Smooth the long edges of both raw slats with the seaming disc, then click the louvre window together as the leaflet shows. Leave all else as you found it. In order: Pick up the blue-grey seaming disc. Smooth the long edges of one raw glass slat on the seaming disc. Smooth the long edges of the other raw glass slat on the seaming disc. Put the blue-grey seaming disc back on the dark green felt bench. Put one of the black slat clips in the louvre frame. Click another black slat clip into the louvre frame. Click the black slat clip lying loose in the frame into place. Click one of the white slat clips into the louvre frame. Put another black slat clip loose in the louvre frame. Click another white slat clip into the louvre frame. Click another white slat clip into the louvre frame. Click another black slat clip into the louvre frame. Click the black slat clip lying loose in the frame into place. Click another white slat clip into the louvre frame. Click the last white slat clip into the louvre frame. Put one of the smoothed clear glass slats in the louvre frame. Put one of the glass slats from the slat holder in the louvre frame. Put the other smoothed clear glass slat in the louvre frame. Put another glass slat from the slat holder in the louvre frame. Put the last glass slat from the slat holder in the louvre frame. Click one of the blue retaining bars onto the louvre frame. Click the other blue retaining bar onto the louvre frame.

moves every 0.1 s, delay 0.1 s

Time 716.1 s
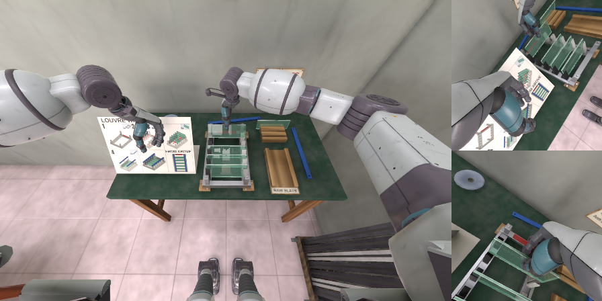C555 R497645388501590456499544590000t521549653i534569654m508569654e596574328 L416621335482591462461458418040t521472653i534412654m509412654e331549257 E500554

R501499501 L458520478500506501500
L473513486
L489505494
hold
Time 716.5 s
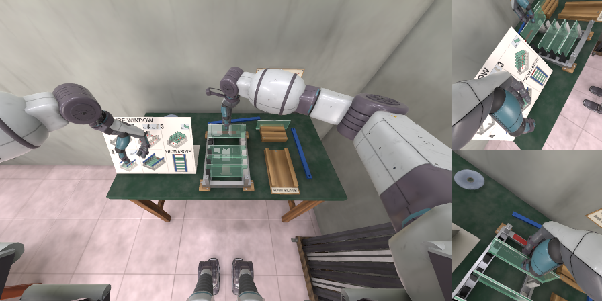C555 R497644388501590457499543590000t521549653i534569654m508569654e596574328 L404626329480591463457458420040t521472653i534412654m509412654e327547246 E500554

hold
hold
hold
R499502496501500500500
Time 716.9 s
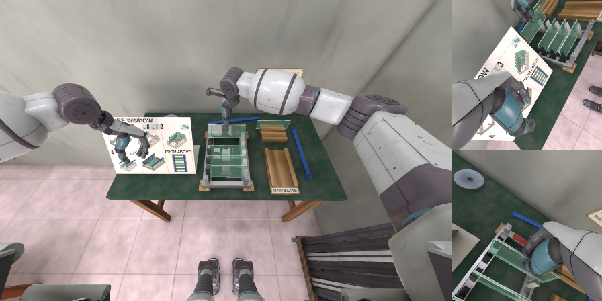C555 R497645388501590456499544590000t521549653i534569654m508569654e596574328 L404626328480590463457457420040t521472653i534412654m509412654e327547245 E500554

R499507494502500499500
R499510494
R500508496501500500500
R500507497
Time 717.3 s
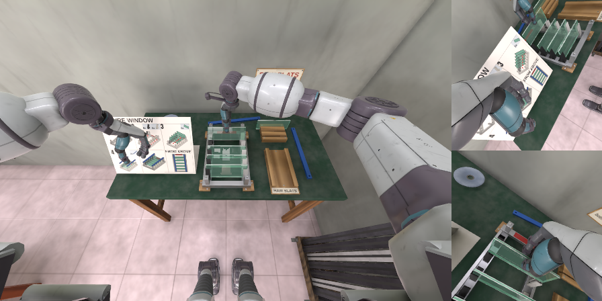C555 R497648386502591458499542591000t521549653i534569654m508569654e596576327 L404626328480590463457457420040t521472653i534412654m509412654e327547245 E500554

R500507497
hold
R500501499
hold
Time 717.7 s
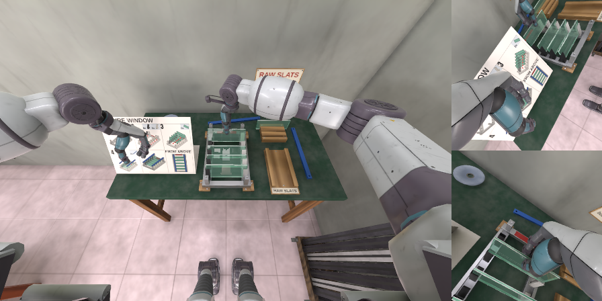C555 R497650385501591458499542591000t521549653i534569654m508569654e596577327 L404626328480590463457457420040t521472653i534412654m509412654e327547245 E500554

hold
hold
R499508496
R499516492
R499522488
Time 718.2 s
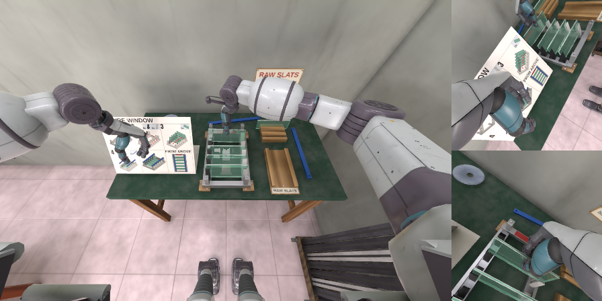C555 R497653384501591458499542591000t519549653i533568654m508569654e597579326 L404626329480590463457457420040t521472653i534412654m509412654e327547245 E500554

R497522488499499500500
R496519490e499506497
R497521489t505520493i498492497m500493497
R498514493
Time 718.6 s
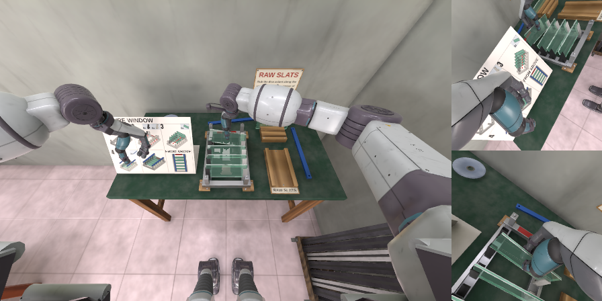C555 R497658382501591458499542591000t519548653i533568654m508568653e597581325 L404627329480590462457457420040t521472653i534412654m509412654e327547246 E500554

R499512493
R499508495
hold
R500505497
hold
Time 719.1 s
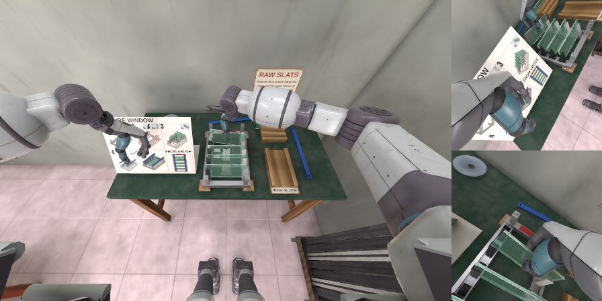C555 R497659382501591458499542591000t519549653i533568654m509568653e597582325 L404627329480590462457457420040t521472653i534412654m509412654e327547246 E500554

hold
R500502498501500499500
R499499499502499499500
R499496501502499498500
R498493503501498497500
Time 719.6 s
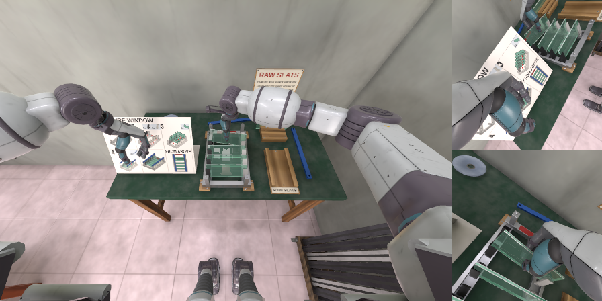C555 R497659381503591460499541591000t520549653i533569654m509569653e597581325 L404626329480590462457457420040t521472653i534412654m509412654e327547245 E500554

R497490504501497495500
R497492503500497493500
hold
hold
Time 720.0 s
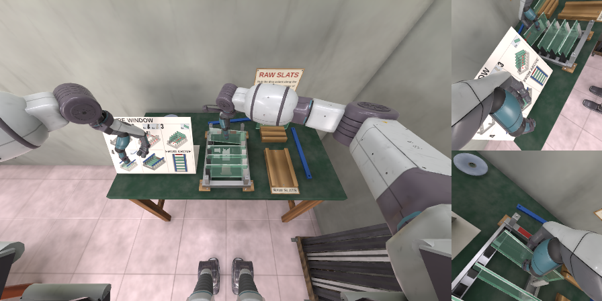C555 R496656383511591461498540592000t520549653i533569654m509569653e593578328 L404626329480590463457457420040t521472653i534412654m509412654e327547245 E500554

hold
hold
L500500500
hold
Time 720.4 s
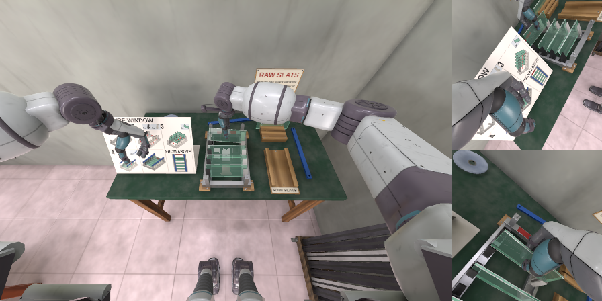C555 R496656383511591461498540592000t520549653i533569654m509569653e593578328 L404626329480590463457457420040t521472653i534412654m509412654e327547245 E500554

hold
R500501500
hold
hold
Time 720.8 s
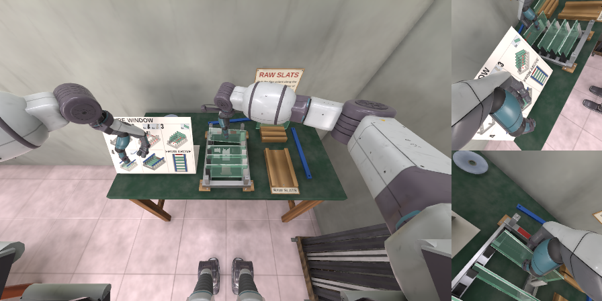C555 R496656383511591461499540592000t520549653i533569654m509569653e593578328 L404626329480590463457457420040t521472653i534412654m509412654e327547245 E500554

hold
hold
R499497500501499497500
R498495501501498494500
R497497501501498494500
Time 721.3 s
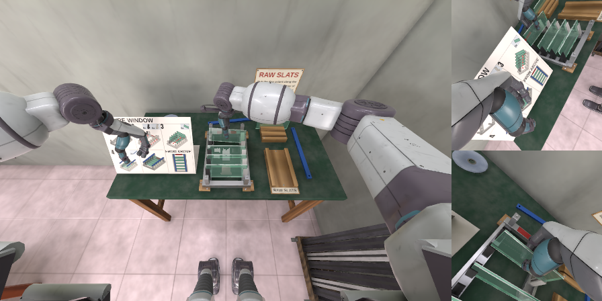C555 R496655383515591462499539592000t520549653i533569654m509569653e591577329 L404626329480590463457457420040t521472653i534412654m509412654e327547245 E500554

R497503499500498495500
R498506497
R499505497
R500503498
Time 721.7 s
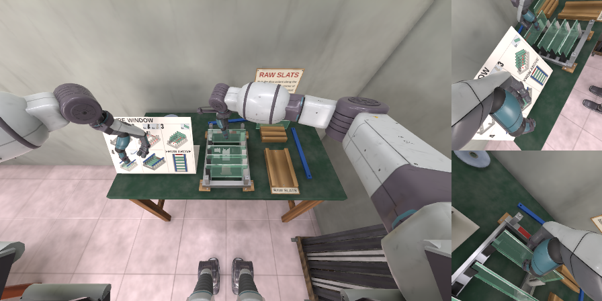C555 R496656383519590462499539592000t520549653i533569654m509569653e589577330 L404626329480590463457457420040t521472653i534412654m509412654e327547245 E500554

hold
Rt503519493m499491496
hold
R500501499
R500505497501500500500
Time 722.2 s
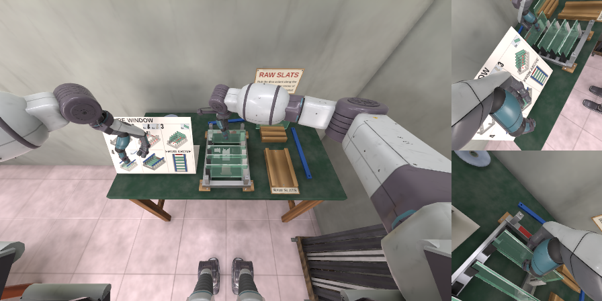C555 R496657382519590462499539592000t520549653i533569654m509569654e589578329 L404626329480590463457457420040t521472653i534412654m509412654e327547245 E500554

R500509495
R500512494501500500500e502504498
R500512494e502503498
R500512493501500500500e502505498
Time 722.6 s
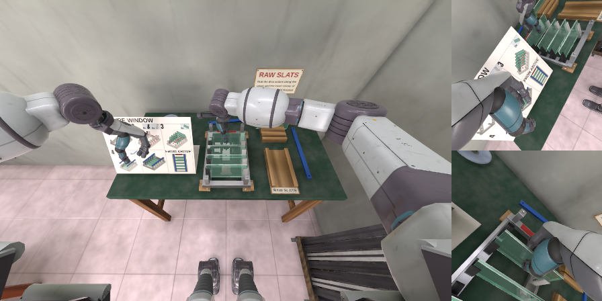C555 R496661380519591463499538593000t520549653i533569654m509569654e589580329 L404626329480590463457457420040t521472653i534412654m509412654e327547245 E500554

R500512494501500501500e503506497
R500511494
R500508496
R500507497
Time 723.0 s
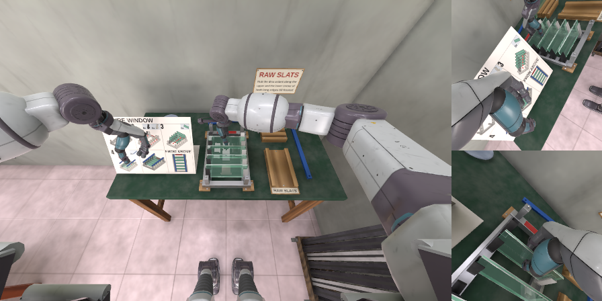C555 R496666378518592464499537593000t520549653i533569654m509569654e590582327 L404626329480590463457457420040t521472653i534412654m509412654e327547245 E500554

R500506497
R500501499
R500500499
R500499500
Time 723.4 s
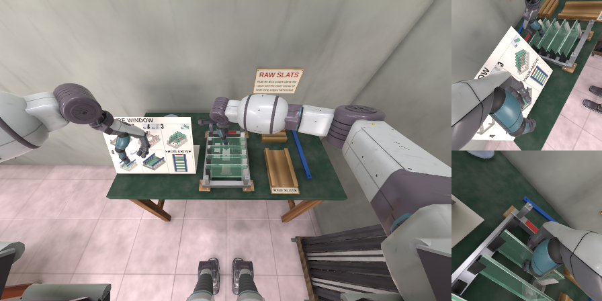C555 R496666378519591464498537593000t519549653i533569654m509569654e590582327 L404626329480590462457457420040t521472653i534412654m509412654e327547245 E500554

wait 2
R500500499t502510497i499496499m500495498
Rt499500500i500499500m500499500
Rt500499500i500501500m500501500
hold
Rt500500499i500501500m500501500
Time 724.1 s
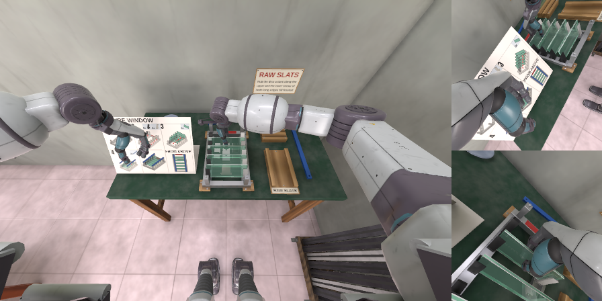C555 R496666378519591464498537593003t519547653i533571654m509571654e590582327 L404626329480590463457457420040t521472653i534412654m509412654e327547245 E500554

R500500500t500499500i500501500m500501500
Rt500496500i500504500m500504500
Rt500496500i500504499m500504499
Rt501496500i500503500m500503500
Rt501497500i500501500m500501500
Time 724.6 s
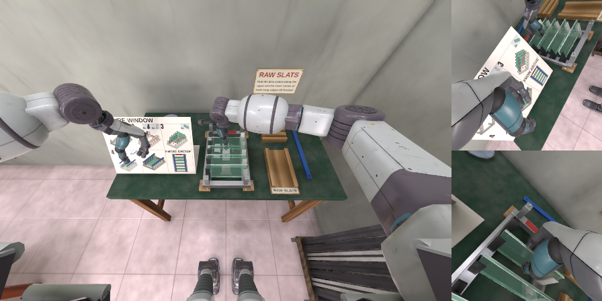C555 R496666378519591464498537593011t519543653i533575654m509575653e590582327 L404626329480590463457457420040t521472653i534412654m509412654e327547245 E500554

Rt502498501m500500501
hold
R500493503
R500482508
R500471513
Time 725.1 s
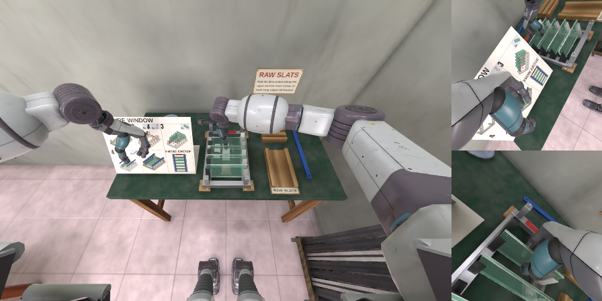C555 R496665378519591464498537593014t521541654i533575654m509575654e590581328 L404626329480590463457457420040t521472653i534412654m509412654e327547245 E500554

R500468515e498482507
R496472513503501501500t500499500i501501501m500501500e499484505
R488477509508501505500
R482485504512502507500i500501500
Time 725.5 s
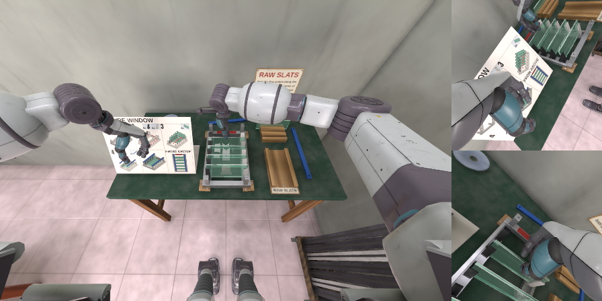C555 R494653384517593467499534594015t521541654i534576655m509575654e590575330 L404626329480590463457457420040t521472653i534412654m509412654e327547245 E500554

R481492501513502508500
R481501497514502508500
R482509493514502508500
R485513492511502507500
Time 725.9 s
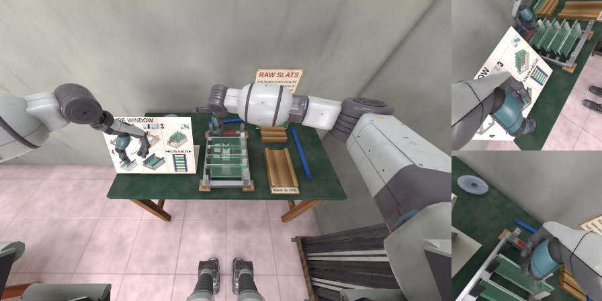C555 R487650385507598482498518598016t521540654i533576654m509576654e592578328 L404627329480590463457457420040t521472653i534412654m509412654e327547246 E500554

R492508495
hold
hold
hold
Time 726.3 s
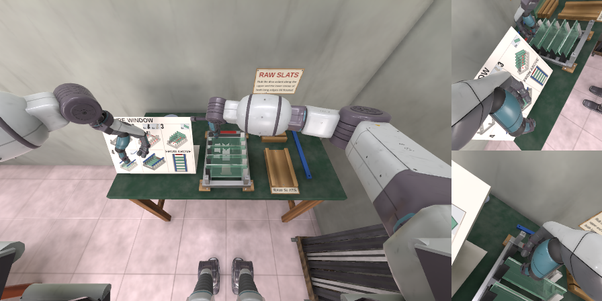C555 R483653384500600491499509600016t521540654i533576654m509576654e593582326 L404626329480590463457457420040t521472653i534412654m509412654e327547246 E500554

R500507497e501501500
R500513494e501504499
R500518492e501508497
R500516493
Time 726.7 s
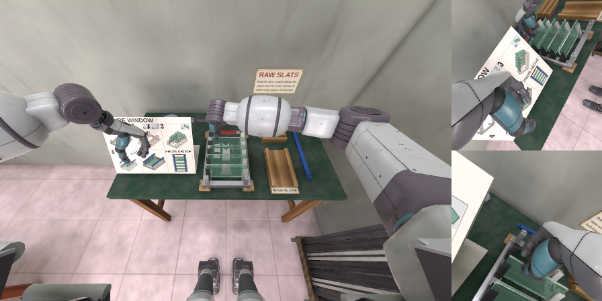C555 R483657382501600491499509600016t521540654i533576654m509576654e593584326 L404626329480590462457457420040t521472653i534412654m509412654e327547245 E500554

R500510496
R500504498500499500500
R500501500
Rt500503500i500499500m500498500
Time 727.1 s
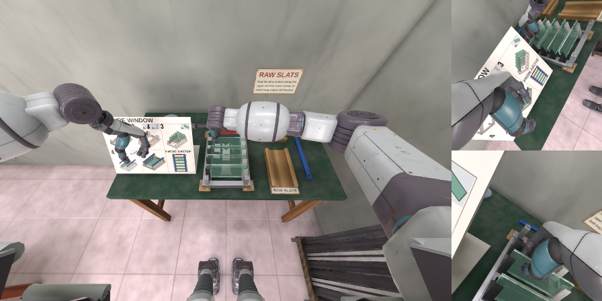C555 R483660380501600491499509600016t521540654i533576654m509576654e593585325 L404626329480590463457457420040t521472653i534412654m509412654e327547245 E500554

Rt500506500i500495500m500495500
Rt500506500m500495500
Rt500506500i500495500m500495500
Rt500501499i500495500m500495500
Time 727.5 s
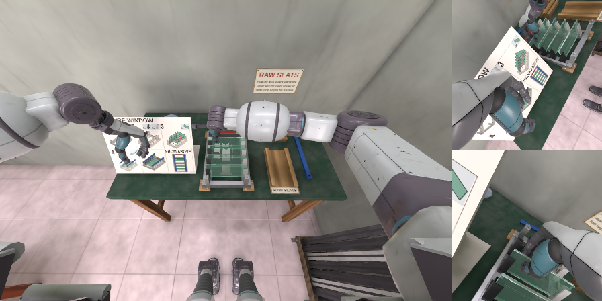C555 R483661380501600491498509600007t521545654i533572655m509571655e593585325 L404626329480590463457457420040t521472653i534412654m509412654e327547245 E500554

Rt500500499i500495500m500495500
Ri500494500m500500499
Rt501510498i499497499m499497498
Rt502519495i499495497m499494497
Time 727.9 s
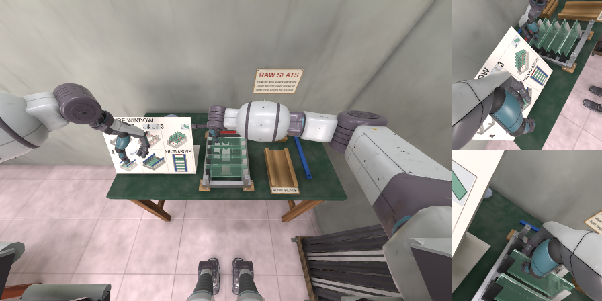C555 R483661380501600491498509600004t521544653i534567655m509569655e593585325 L404626329480590463457457420040t521472653i534412654m509412654e327547245 E500554

Rt503524492i498492496m499490496
Ri498491496m499490495
Ri498490496m499489495
Rt502521492
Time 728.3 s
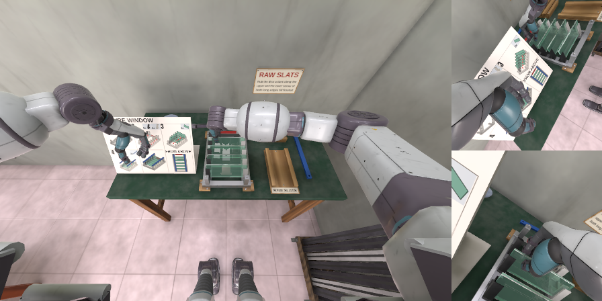C555 R483661380501600491498509600000t521548653i534568655m509568654e593585325 L404626329480590463457457420040t521472653i534412654m509412654e327547245 E500554

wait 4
R500502500
R500504500
R500506499
R500508499
R500510498
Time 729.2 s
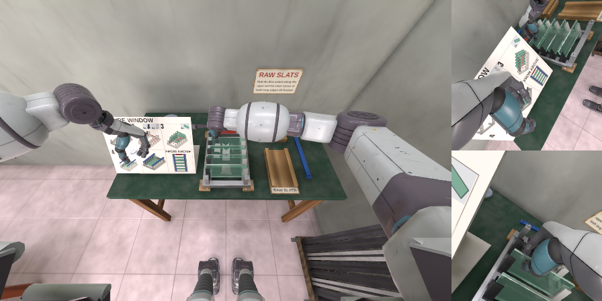C555 R483661380501600491498509600000t521548653i534568655m509568654e593586325 L404626329480590463457457420040t521472653i534412654m509412654e327547246 E500554

R501512498
hold
hold
R501508500
R501504501
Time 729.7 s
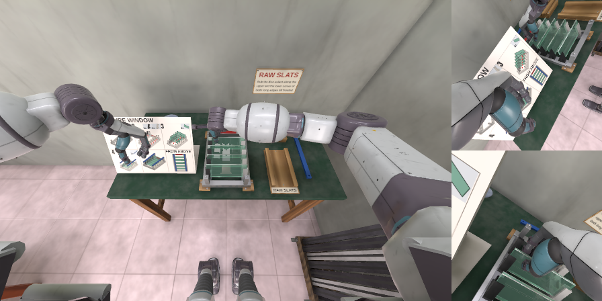C555 R483661380500600491498509600000t521549653i534568655m509568655e593586325 L404627329480590463457457420040t521472653i534412654m509412654e327548246 E500554

R500501501
R500499502
R500498502
hold
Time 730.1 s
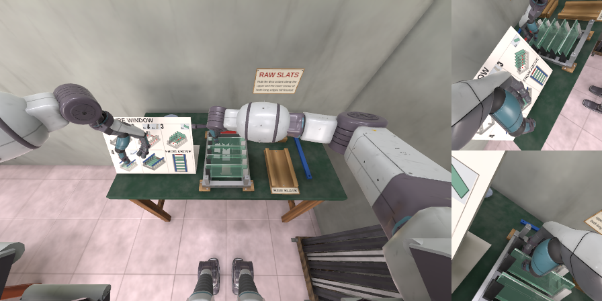C555 R483661380501600491498509600000t521548653i534568655m509569655e593586325 L404626329480590463457457420040t521472653i534412654m509412654e327547245 E500554

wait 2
Rt502516495i498492497m499492496
Rt501505499i499497499m500497499
Rt500499500i500501500m500501500
hold
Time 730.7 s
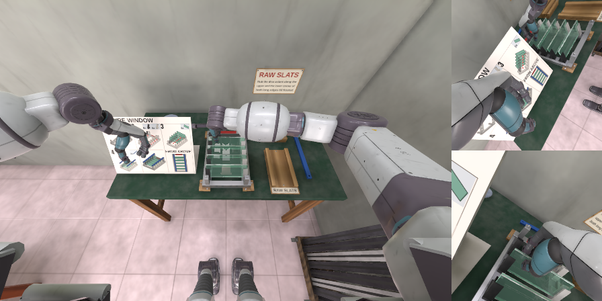C555 R483660380501600491498509600001t521548653i534569655m509569655e593586325 L404626329480591463457457420040t521472653i534412654m509412654e327547245 E500554

Ri500501500m500501500
Rt500500499i500501500m500501500
Rt500498500i500503500m500503500
Rt500494500i500506500m500507500
Rt501493500m500506499
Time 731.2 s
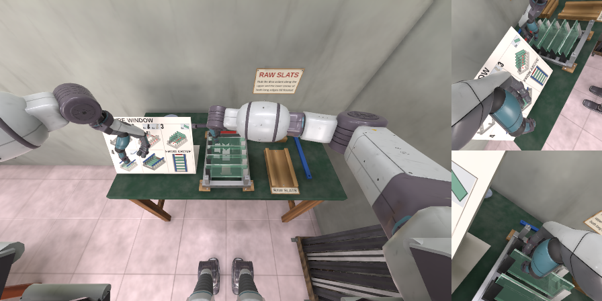C555 R483660380501600491498509600008t521544653i534572655m509572655e593586325 L404626329480590463457457420040t521472653i534412654m509412654e327547245 E500554

Rt501496500m500503499
hold
Rt500501500
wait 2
R500499501
R500488506e501491504
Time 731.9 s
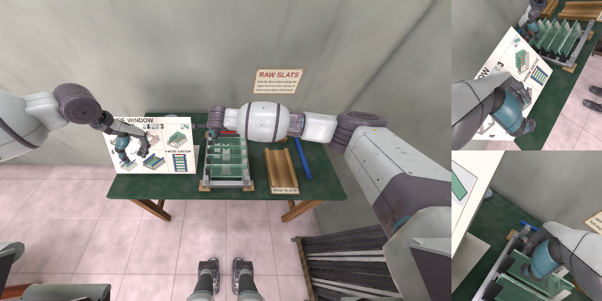C555 R483660380501600491498509600016t521540653i534576655m509576654e593586325 L404626329480590463457457420040t521472653i534412654m509412654e327547245 E500554

R503477511e503484505
R518474512e516482500
R535481508e530485492
R547490504e539489485
